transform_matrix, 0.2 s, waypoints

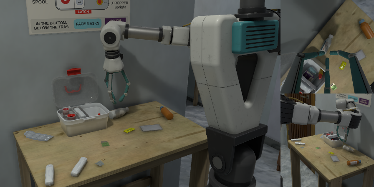R 630 4 94, 10 -13 -99, -98 -17 -7, 20, tips 0 -16 199, 14 9 199, -14 9 200. Base. Camera -397 578 558, 78 -53 -35, -55 -83 3
matrix: 0.155 -0.983 0.098 0.630 -0.977 -0.168 -0.135 0.004 0.149 -0.075 -0.986 0.094; gripper: 0.020; thumb: 0.000 -0.016 0.199; index: 0.014 0.009 0.199; middle: -0.014 0.009 0.200
base: 0.000 0.000 0.000

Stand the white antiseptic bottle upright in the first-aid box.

matrix: -0.190 -0.975 0.118 0.637 -0.974 0.171 -0.150 -0.014 0.126 -0.143 -0.982 0.090; gripper: 0.019; index: 0.014 0.008 0.199
